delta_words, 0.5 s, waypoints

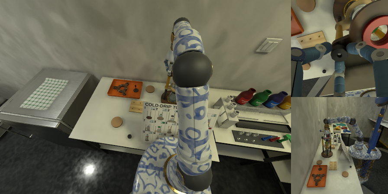R 158 456 543, -1 100 0, 59 0 -81, 27, tips 0 -23 146, 18 12 146, -18 10 147. Base. Head 8 53. Camera 774, 0 80 60, 100 0 0

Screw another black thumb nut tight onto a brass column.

R right 0 ccw 63 open 6t500497499i503501500m496502499 B500500500
